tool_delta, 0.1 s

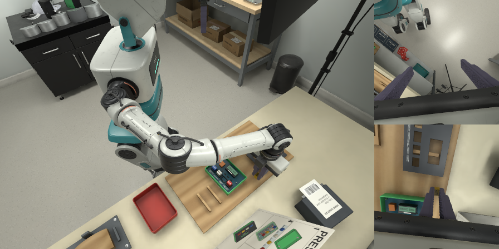R 239 753 336, 0 100 0, 60 0 -80, 13. L 57 467 991, 0 100 0, 5 0 100, 128. Base. Camera 1662, -4 78 62, 100 5 0

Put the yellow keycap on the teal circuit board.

R489493469500500516494 L500500500 B500500500
